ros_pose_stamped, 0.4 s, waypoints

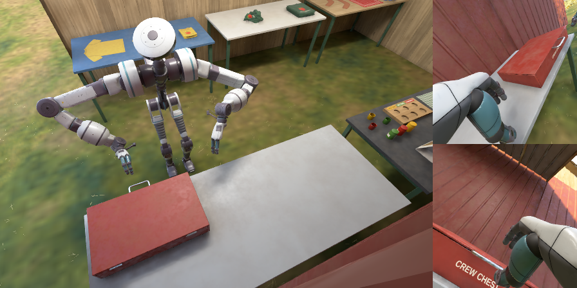R 524 -376 145, 88 5 -47, 47 3 88, 65, tips 21 15 153, 30 101 154, 6 101 154. L 594 182 192, 16 -11 -98, -82 53 -19, 70, tips 21 -13 153, 30 -103 155, 5 -103 155. Base. Camera 1424 -182 1369, -57 25 -78, 40 92 0
right_pose: {position: {x: 0.5237, y: -0.3757, z: 0.1449}, orientation: {x: 0.586, y: 0.625, z: 0.374, w: 0.356}}
right_gripper: {position: 0.0654}
right_thumb: {thumb_x: 0.0212, thumb_y: 0.0150, thumb_z: 0.1529}
right_index: {index_x: 0.0298, index_y: 0.1008, index_z: 0.1543}
right_middle: {middle_x: 0.0057, middle_y: 0.1009, middle_z: 0.1544}
left_pose: {position: {x: 0.5945, y: 0.1822, z: 0.1916}, orientation: {x: -0.476, y: 0.874, z: -0.085, w: 0.046}}
left_gripper: {position: 0.0700}
left_thumb: {thumb_x: 0.0211, thumb_y: -0.0128, thumb_z: 0.1535}
left_index: {index_x: 0.0299, index_y: -0.1031, index_z: 0.1547}
left_middle: {middle_x: 0.0054, middle_y: -0.1034, middle_z: 0.1549}
base: {forward: 0.0000, left: 0.0000, turn_left: 0.000}

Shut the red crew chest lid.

right_pose: {position: {x: 0.5030, y: -0.3983, z: 0.1553}, orientation: {x: 0.571, y: 0.645, z: 0.378, w: 0.339}}
right_gripper: {position: 0.0737}
right_thumb: {thumb_x: 0.0212, thumb_y: 0.0120, thumb_z: 0.1529}
right_index: {index_x: 0.0299, index_y: 0.1047, index_z: 0.1543}
right_middle: {middle_x: 0.0056, middle_y: 0.1050, middle_z: 0.1544}
left_pose: {position: {x: 0.5946, y: 0.1822, z: 0.1916}, orientation: {x: -0.476, y: 0.874, z: -0.085, w: 0.046}}
left_gripper: {position: 0.0803}
left_thumb: {thumb_x: 0.0210, thumb_y: -0.0078, thumb_z: 0.1535}
left_index: {index_x: 0.0299, index_y: -0.1079, index_z: 0.1548}
left_middle: {middle_x: 0.0054, middle_y: -0.1082, middle_z: 0.1548}
